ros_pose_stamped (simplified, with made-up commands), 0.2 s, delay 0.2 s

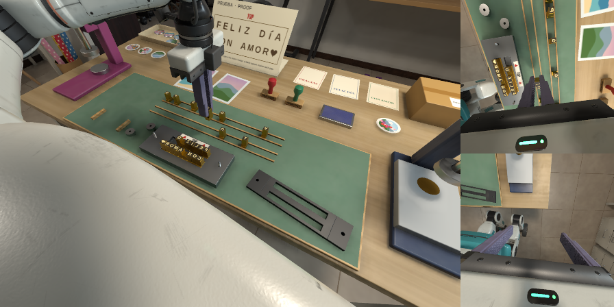R 270 -336 1039, 0 0 -100, 0 -100 0, 128. L 413 318 857, 1 0 -100, 99 12 1, 13. Base. Head 35 53. Camera 131 43 1178, 49 35 -80, 58 -82 0
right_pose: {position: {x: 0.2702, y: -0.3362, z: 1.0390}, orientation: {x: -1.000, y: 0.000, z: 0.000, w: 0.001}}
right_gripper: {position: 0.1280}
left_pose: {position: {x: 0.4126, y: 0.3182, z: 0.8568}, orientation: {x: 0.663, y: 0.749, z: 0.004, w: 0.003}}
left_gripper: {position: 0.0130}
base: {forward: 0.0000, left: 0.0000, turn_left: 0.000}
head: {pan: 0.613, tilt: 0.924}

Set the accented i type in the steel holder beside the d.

right_pose: {position: {x: 0.2702, y: -0.3362, z: 1.0391}, orientation: {x: -1.000, y: 0.000, z: 0.000, w: 0.000}}
left_pose: {position: {x: 0.3356, y: 0.3559, z: 0.8532}, orientation: {x: 0.662, y: 0.749, z: 0.001, w: -0.001}}
left_gripper: {position: 0.0071}
base: {forward: -0.0001, left: 0.0000, turn_left: 0.000}
